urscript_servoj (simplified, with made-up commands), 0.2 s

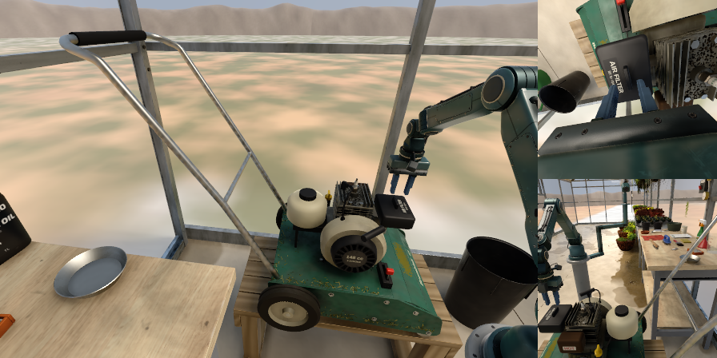R joints 39 46 81 0 53 6, 430 -346 906, 0 0 -100, 70 71 0, 34. Camera 93 447 1390, 70 -50 -51, -59 -81 0
servoj([0.6792, 0.8086, 1.4159, -0.0061, 0.9179, 0.1074])
rq_move(177)

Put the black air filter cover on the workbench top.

servoj([0.6790, 0.8256, 1.4222, -0.0055, 0.8945, 0.1064])
